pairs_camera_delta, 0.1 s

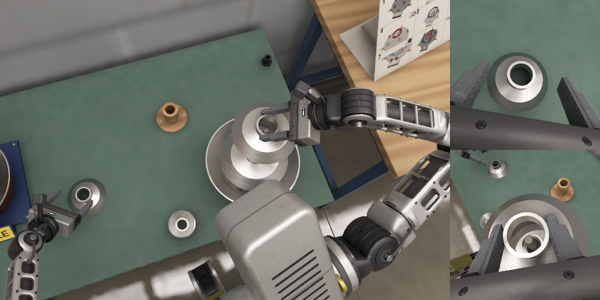R 93 -56 885, -76 13 63, 9 -95 30, 50. L -424 137 1108, 20 -43 88, 94 33 -5, 85. Base. Camera 1937, 5 -30 -95

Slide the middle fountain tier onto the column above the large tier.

R: position x=-2 y=+12 z=+41 grip=-10 | L: position x=+0 y=+0 z=+0 | base forward=+0 left=+0 turn_left=+0.0
